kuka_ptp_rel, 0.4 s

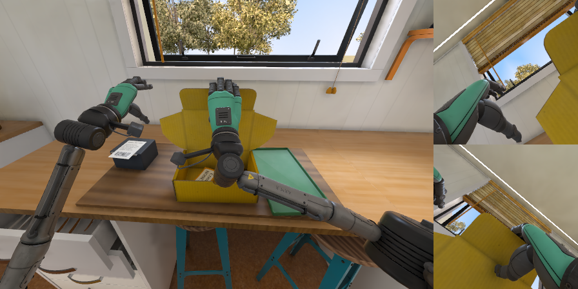R joints 68 26 -67 110 -50 -68 79, 605 -3 273, 99 -2 -12, 12 6 99, 56, tips 15 12 124, 21 83 125, 4 82 125, -13 83 122, -27 88 108. L joints 39 26 -6 112 19 -39 13, 661 222 251, 87 -15 -47, -46 7 -88, 96, tips 15 8 124, 21 -102 125, 4 -103 125, -13 -103 122, -27 -99 105. Torso joints 225. Base. Head 0 22. Camera 158 0 399, 86 0 -51, 0 -100 0

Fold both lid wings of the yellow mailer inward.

R: PTP_REL {A1 -4.48, A2 1.75, A3 -3.64, A4 2.78, A5 -9.40, A6 -3.01, A7 3.88}
R: GRIP(55.3)
R: SET_index({index_x 0.4, index_y -0.6, index_z 0.9})
R: SET_little({little_x -0.7, little_y -3.5, little_z 0.4})
L: PTP_REL {A1 -0.05, A2 0.02, A3 0.06, A4 0.18, A5 -0.01, A6 -0.09, A7 0.03}
L: GRIP(96.0)
